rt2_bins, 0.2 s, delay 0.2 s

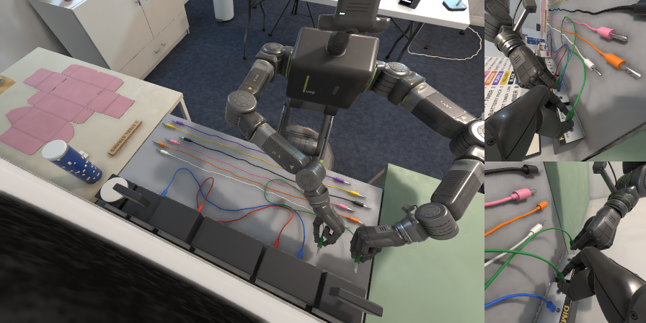R 689 102 65, 66 -7 -74, 11 99 0, 2, tips 15 35 124, 16 59 125, 7 45 65, -10 42 57, -22 42 52. L 700 214 64, 67 -7 -74, 11 99 -1, 2, tips 16 -34 125, 16 -58 126, 7 -44 65, -10 -42 58, -22 -41 52. Base. Camera 870 -75 789, -46 -18 -87, -31 95 -3

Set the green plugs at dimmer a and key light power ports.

0 133 126 119 128 132 130 255 128 128 128 128 128 128 128 128 128 128 128 128 128 128 128 134 127 119 127 130 127 255 128 128 128 128 128 128 128 128 128 128 128 128 128 128 128 128 128 128
